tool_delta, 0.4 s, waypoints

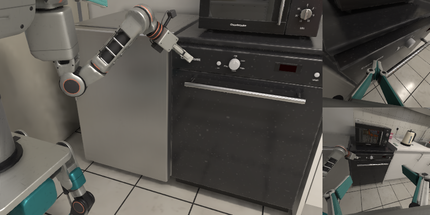R -51 31 541, 63 34 70, 78 -36 -52, 144. L 107 312 1037, 68 62 39, 42 10 -90, 0. Camera 1096, 0 46 89, 100 0 0

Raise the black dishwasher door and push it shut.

R500500500500500500501 L518476519502499497500
